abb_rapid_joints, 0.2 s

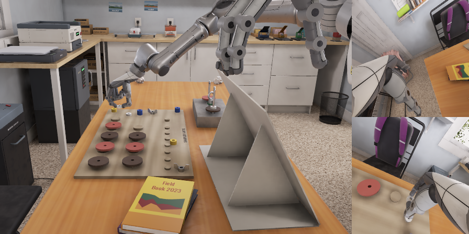R joints 62 73 -96 71 72 -20 58, 725 -605 49, 6 14 -99, 93 -37 0, 7, tips 17 35 122, 18 69 122, 7 48 70, -11 44 63. L joints 62 65 -30 120 65 -98 57, 639 284 388, 0 0 -100, -100 0 0, 104, tips 9 10 133, 25 -112 135, 6 -113 135, -11 -113 131. Torso joints 652. Base. Camera 864 626 453, -27 -90 -34, -96 28 2
T_ROB_R: MoveAbsJ [62.5,73.0,-96.1,71.1,72.3,-19.8,58.1], vmax, fine, tool0;
T_ROB_R: g_MoveTo 6.6;
T_ROB_R: Set_thumb [17.2,35.4,121.6];
T_ROB_R: Set_index [18.2,68.6,122.5];
T_ROB_R: Set_middle [6.8,47.8,70.1];
T_ROB_R: Set_ring [-10.7,44.5,63.0];
T_ROB_L: MoveAbsJ [61.8,64.6,-30.4,119.9,65.4,-98.4,57.2], vmax, fine, tool0;
T_ROB_L: g_MoveTo 103.7;
T_ROB_L: Set_thumb [8.8,10.0,133.1];
T_ROB_L: Set_index [24.9,-112.4,134.8];
T_ROB_L: Set_middle [6.5,-112.6,135.3];
T_ROB_L: Set_ring [-11.3,-113.3,131.3];
Set_torso [652.1];
Set_base [0.0,0.0,0.0];

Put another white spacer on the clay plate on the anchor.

T_ROB_R: MoveAbsJ [64.7,80.6,-94.2,78.2,93.7,-20.1,27.7], vmax, fine, tool0;
T_ROB_R: g_MoveTo 0.0;
T_ROB_R: Set_thumb [17.1,38.9,120.4];
T_ROB_R: Set_index [18.5,65.2,121.4];
T_ROB_R: Set_middle [6.8,47.8,70.0];
T_ROB_R: Set_ring [-10.7,44.3,63.1];
Set_base [0.1,0.0,0.0];
